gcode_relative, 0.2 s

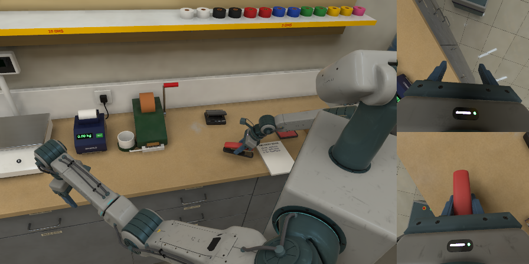R 413 -456 68, 47 15 -87, 29 -96 0, 35. L 738 179 186, -14 -14 -98, -23 97 -11, 78. Camera 142 498 1010, 34 -67 -66, -86 -51 7

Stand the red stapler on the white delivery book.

T1 G91 G1 X-4.6 Y-15.6 Z1.8 A0.1 B0.0 C-7.8 S0.0
T2 G91 G1 X2.0 Y-26.1 Z-6.6 A-3.3 B4.5 C5.6 S68.6
